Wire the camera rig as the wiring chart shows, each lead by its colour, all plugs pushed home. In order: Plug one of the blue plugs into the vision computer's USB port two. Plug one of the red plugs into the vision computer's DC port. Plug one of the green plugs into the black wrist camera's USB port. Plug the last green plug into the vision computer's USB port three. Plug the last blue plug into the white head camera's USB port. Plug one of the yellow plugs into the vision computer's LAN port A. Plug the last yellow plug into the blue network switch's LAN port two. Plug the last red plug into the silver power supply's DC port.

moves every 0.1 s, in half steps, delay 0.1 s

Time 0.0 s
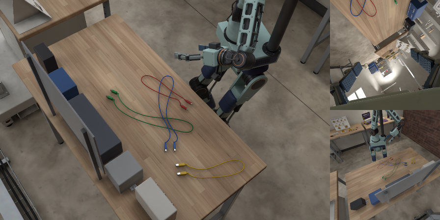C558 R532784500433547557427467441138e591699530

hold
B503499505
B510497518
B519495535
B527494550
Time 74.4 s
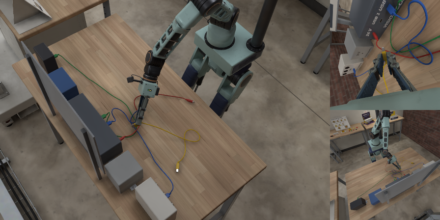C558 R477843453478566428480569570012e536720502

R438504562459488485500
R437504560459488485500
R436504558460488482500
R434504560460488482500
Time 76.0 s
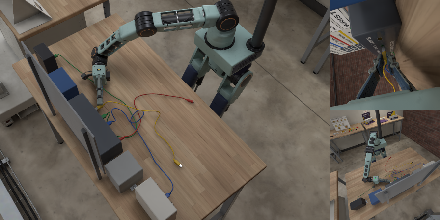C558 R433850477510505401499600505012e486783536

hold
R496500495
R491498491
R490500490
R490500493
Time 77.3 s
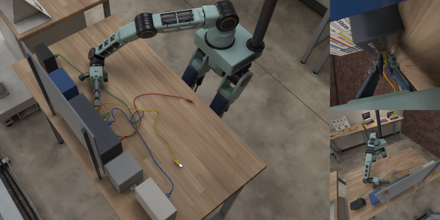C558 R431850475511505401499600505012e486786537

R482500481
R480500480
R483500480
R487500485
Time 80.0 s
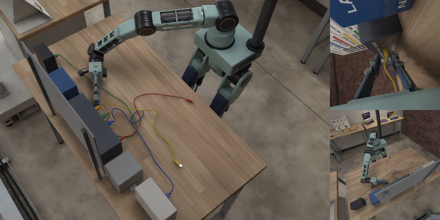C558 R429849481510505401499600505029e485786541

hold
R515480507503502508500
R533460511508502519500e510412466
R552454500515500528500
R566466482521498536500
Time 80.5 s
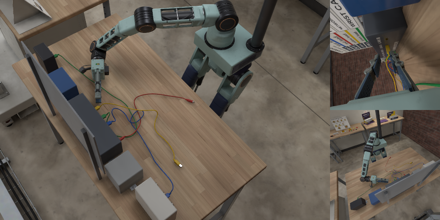C558 R434844482508510401490599509029e488770535

R572476470523496542500
R572482463524492544500
R570488460526488543500e560414432
R567492459528486542500e567422432
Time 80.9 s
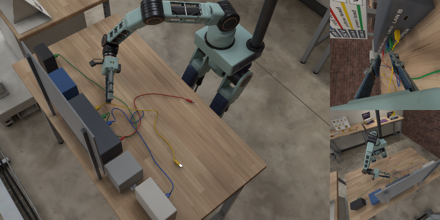C558 R449839476504529404460588525029e499747521

R563494457528484539500
R559494455528482539500
R558494454528478539500
R557496452527476537500
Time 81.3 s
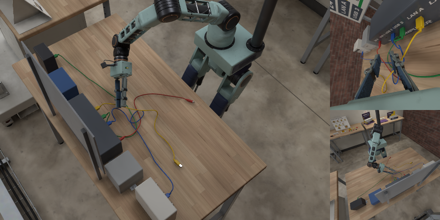C558 R463838466502549413432565535029e515733509

R555496450527474535500e581454459
R554496449526470533500e582462460
R553496447525468531500
R552496445524466530500
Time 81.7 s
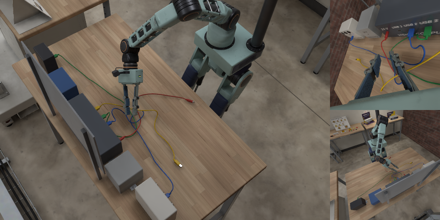C558 R475837455504566425412537529029e532724501

R553496444521462526500
R555496443519460523500
R555500443517458520500
R556498440516458518500e543504471
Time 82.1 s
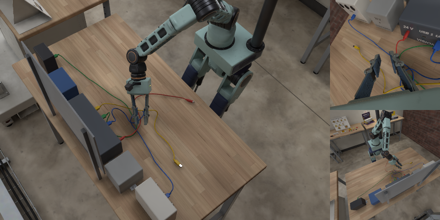C558 R487837443509578438401516505029e544721496

R557500439512456516500e538510470
R559502438509454513500e529516472
R557504439507454510500e520520473
R562504438503454508500e517522473
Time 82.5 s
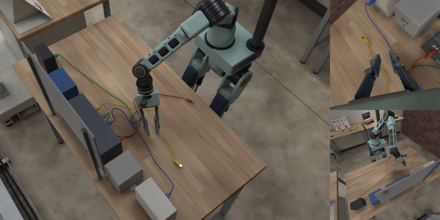C558 R500837430519585450404506473029e551724490

R566506438501456504500e512526472
R568510436498456501500e506530471
R566520438496458501500e502536469
R562530443494464499500
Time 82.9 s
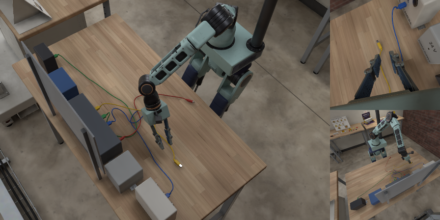C558 R514839416532586460419503442029e553731483

R546540457494474499500
R528544475496482498500
R512530489
R503510498
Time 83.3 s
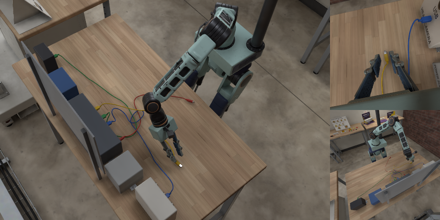C558 R523848408540584464431502428029e551738479

R501500502498500501500
hold
hold
R498512501500502500500
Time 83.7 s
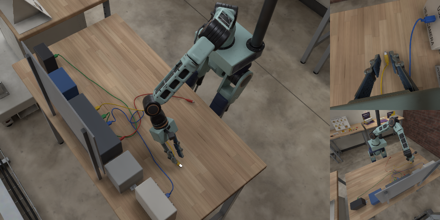C558 R523848408540584463431501428029e551738479

R497524502500504500500
R497532502500506500500
R498532501500506500500
R500530503e501516492
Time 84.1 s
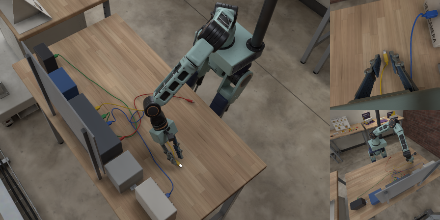C558 R523853409539584462429502430029e550740478

R498524501
R500514500
hold
hold
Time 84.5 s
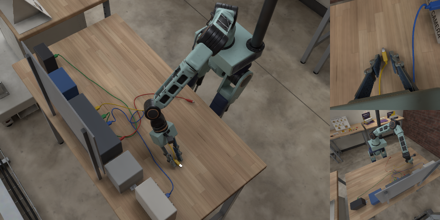C558 R523857409538584462428502431029e550743477

R500500500500500500471
hold
hold
hold
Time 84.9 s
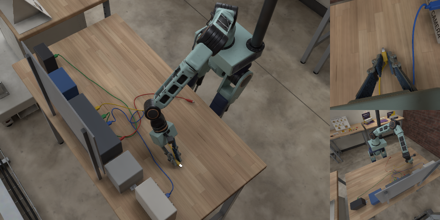C558 R523857409539584462428502431013e550743477

hold
hold
hold
hold
R491472509500502503500
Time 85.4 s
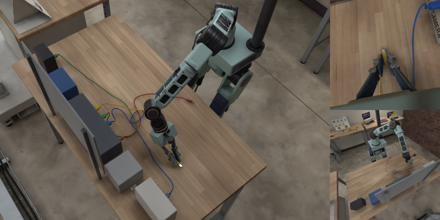C558 R523857409538584462428502431012e550743477

R480448520501506504500
R459440542503512508500
R440452560505516511500e514450529
R428464571506520515500e515456528
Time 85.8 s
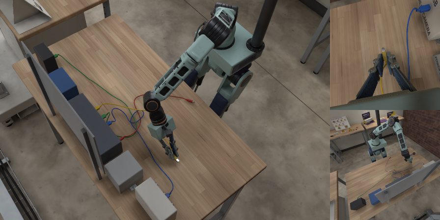C558 R516847415532586460423499436012e552732483

R426476575508524519500e517460527
R426484575508526521500e518464524
R427486573508528521500e521468522
R430488570508528524500e524472520
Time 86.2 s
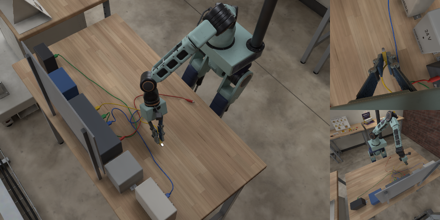C558 R500842432512591461414490450012e556724489

R433490568507528527500e526474516
R435490567508530529500e529478513
R436492566508530529500e530484511
R440492563506530533500e529490506
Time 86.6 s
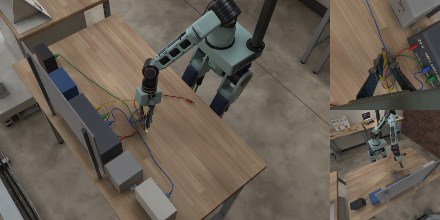C558 R486840447486593466408474469012e561719492

R440494560505530534500e528492502
R440494558506530535500e523498498
R441494555507530537500
R453498551507526534500e509506491
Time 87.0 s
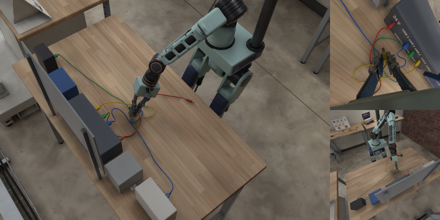C558 R472839460456587476413452488012e565718493

R461502548508524529500e550548447
R462500542508522529500
R454496538507522534500
R444494545506524540500
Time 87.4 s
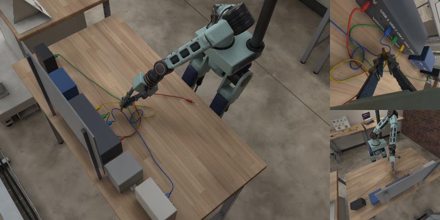C558 R463839470435575490425434500012e578734478

R441494548507524544500
R442494546509524543500
R439496549509522543500
R436500551509522540500
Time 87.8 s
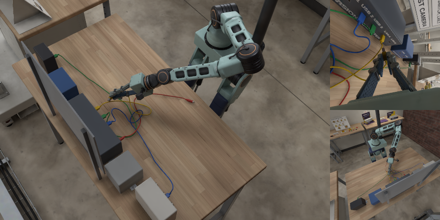C558 R449838482415552509449414507012e589769465

R433502554508520539500
R430502557507520537500
R427502563507518534500
R425502564508516531500
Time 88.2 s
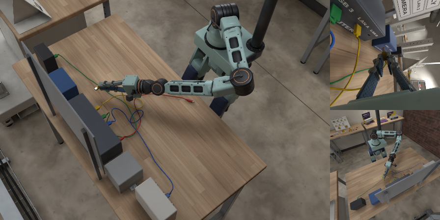C558 R434837494407525526476403507012e581796464

R428502561506512525500e432580515
R440502553506510518500e439556514
R468502531e467530509
R491502509500500503500e491514504
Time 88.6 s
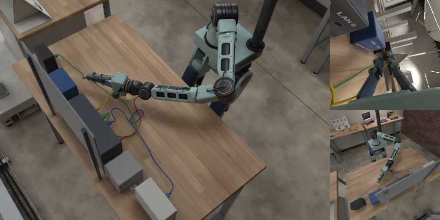C558 R420837506407508535493400504012e569809467

hold
R500502500
hold
R495506506
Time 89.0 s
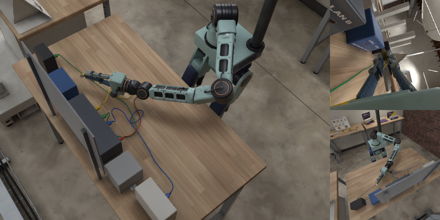C558 R420837506407508535494400505012e569809467

R481518521
R467532536
R458544548
R456546549
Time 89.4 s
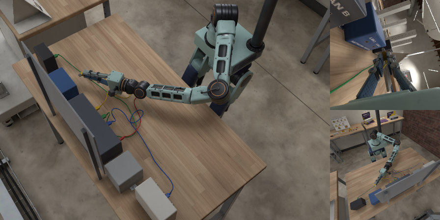C558 R415842512407508535494400505012e563818470

R455546537500498500500
R457542519e456524522
R463526497e455490506
R471512484e463474497
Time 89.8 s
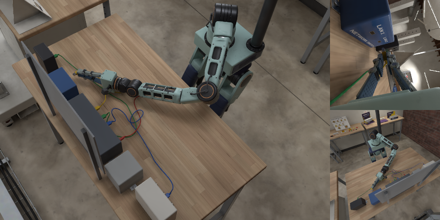C558 R406851519407507535494400505012e553823475

R486504488e482484498
Re496498501
hold
hold
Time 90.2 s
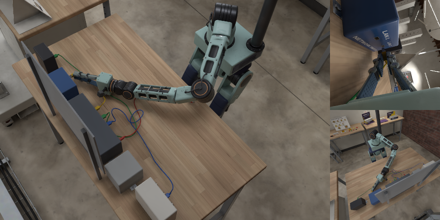C558 R403852517407508535494400505012e551821475

hold
R496500498
R494500495501498502500
R493500493
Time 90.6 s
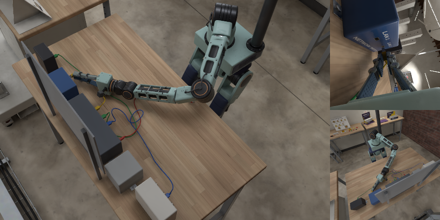C558 R402852516406507534494400505012e550821475

R493500493
R490498493
R489500491
R491500491500500500500
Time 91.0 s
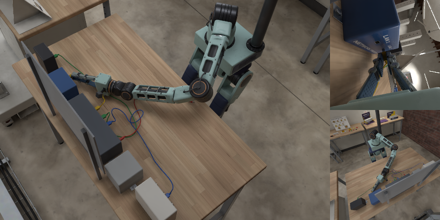C558 R401852515406507535494400504012e548819475

hold
hold
hold
R491500491
R488500487
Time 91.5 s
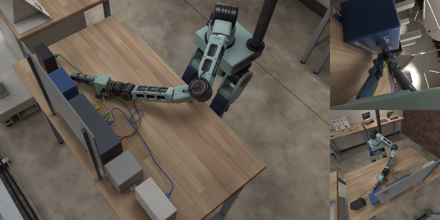C558 R401852515407507535494400504012e547818474

R487500485
R484500482
R483500480
R482500478
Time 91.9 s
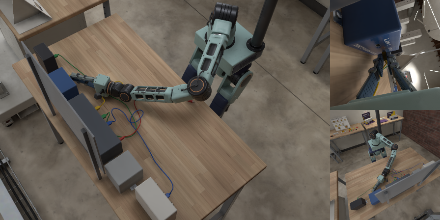C558 R400852514407507536494400504012e545815474

R484500482
hold
R494500492
R499500498e508512501
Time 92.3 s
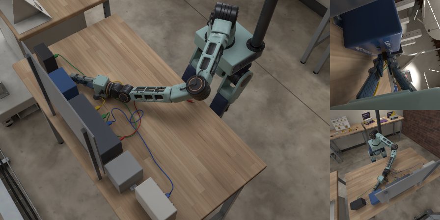C558 R399852514407507536494400504012e545815474

R501500502e506508501
R501500502e500502500
hold
hold
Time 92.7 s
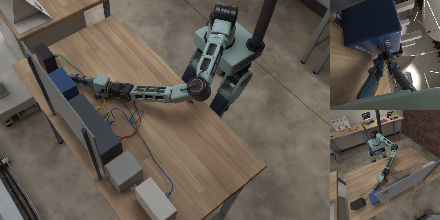C558 R399852514406507534494400504012e545816474

hold
hold
R501500502500500500517
hold
R502500499
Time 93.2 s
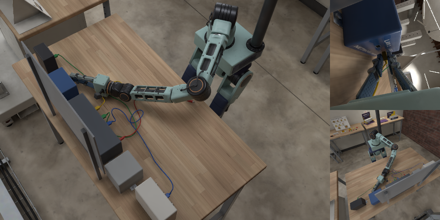C558 R399852514406507534494400504026e545816474

R500500497
hold
R508500497
R517498493
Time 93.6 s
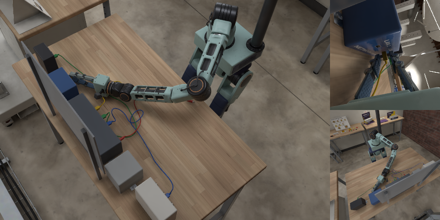C558 R400852514406507534494400504029e546816474

R529496489
R536492489
R523494491
R508498497
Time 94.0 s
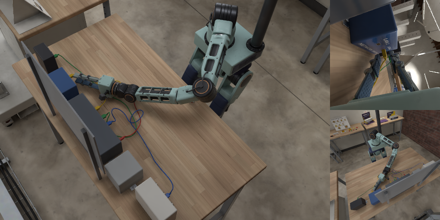C558 R406851511406507534494400504029e552815471

hold
hold
hold
Re493488497
Re488474494
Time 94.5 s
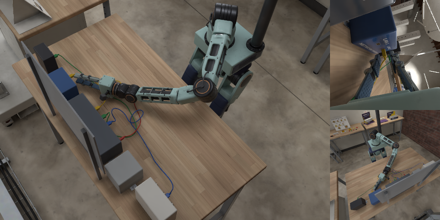C558 R406851512406507534494400504029e552813471

Re485468493
R500498500e484466494
R512484499502500496500e496450488
R530466501505500489500e525444480
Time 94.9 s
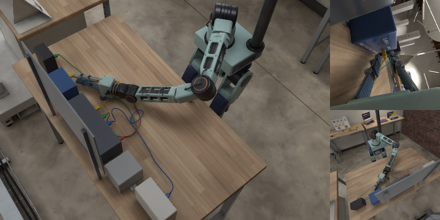C558 R406851512406507534494400504029e549805469

R555458495508498480500
R576460492511498470500
R586468490513498463500e572408477
R586478490514496461500
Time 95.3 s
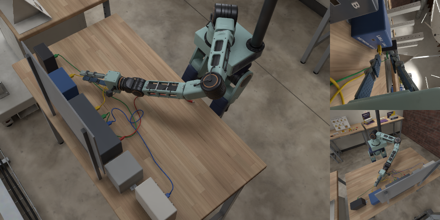C558 R420842510408521534476403497029e564791464

R585484491514496458500
R581488493513494456500
R579490490512490455500
R576492492511490453500
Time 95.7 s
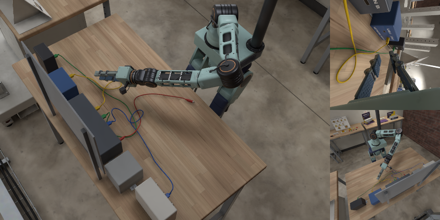C558 R439839507417546532448416486029e573763465

R575492491509488451500
R575494488508484453500
R572494490505482452500
R569494490504480450500
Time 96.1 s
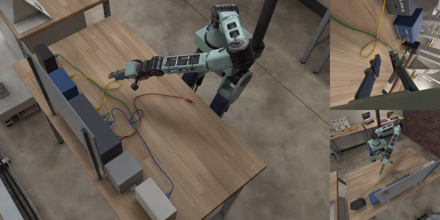C558 R456838504435571527424440474029e578744473

R568496488502478452500
R568496488501478453500
R568496488499476454500e477438544
R568498488497474455500e473442544
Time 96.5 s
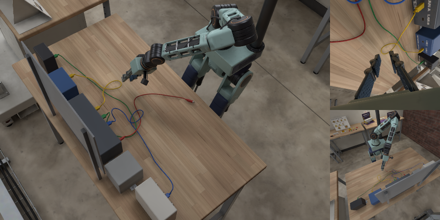C558 R471836502459590519414469460029e575728483

R571500489494472455500e468446548
R572500487491472457500e465452547
R574500486490470458500e465456547
R576502485488470459500e463464544
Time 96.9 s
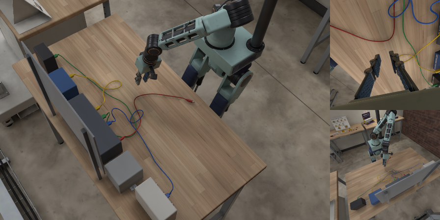C558 R487836499487599508418494442029e569717493

R576502485485470462500e465472540
R577502484483470463500
R581506486483470466500
R584508484479470468500
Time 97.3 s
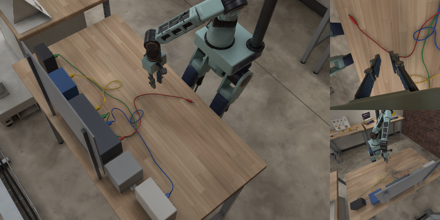C558 R505837496514599497434508425029e562711501

R586508482479472471500e479490522
R590510485479474474500e485496513
R592518483480474475500
R589526483479476478500
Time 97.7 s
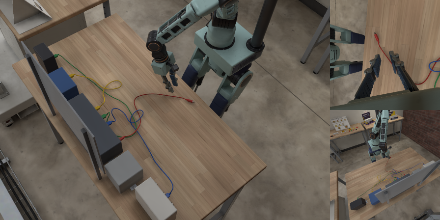C558 R524839493536593488453506412029e558710505

R574538486483482483500
R550548491487488489500e461518486
R526538496493494493500e459514498
R509516499e478504504
